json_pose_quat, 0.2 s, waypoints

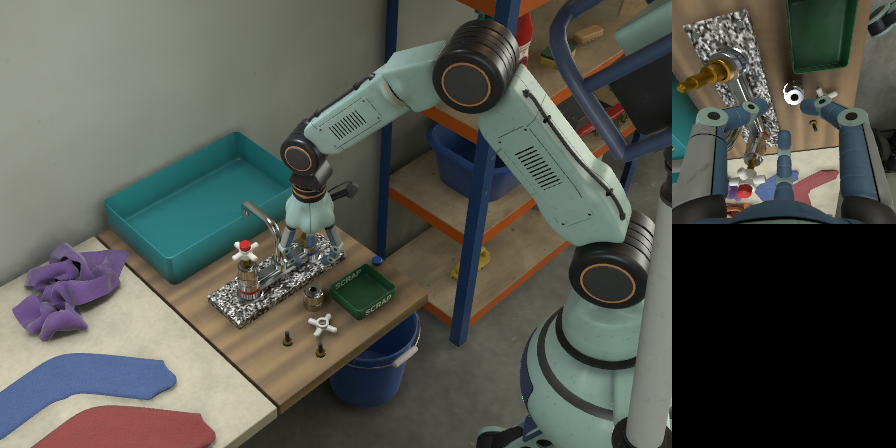R 481 -94 122, 0 0 -100, -27 96 -1, 43, tips 0 -30 146, 26 15 146, -25 15 147. Base. Camera 181 983 1226, 17 -72 -68, -97 -23 0
{"arm": {"position": [0.481, -0.094, 0.122], "rotation": [0.002, -0.137, 0.991, -0.003], "gripper": 0.043, "thumb": [0.000, -0.030, 0.146], "index": [0.026, 0.015, 0.146], "middle": [-0.025, 0.015, 0.147]}, "base": [0.000, 0.000, 0.000]}

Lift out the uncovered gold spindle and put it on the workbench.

{"arm": {"position": [0.509, -0.170, 0.172], "rotation": [0.002, -0.359, 0.934, 0.000], "gripper": 0.044, "thumb": [0.000, -0.029, 0.146], "index": [0.026, 0.015, 0.147]}, "base": [0.001, 0.000, 0.000]}
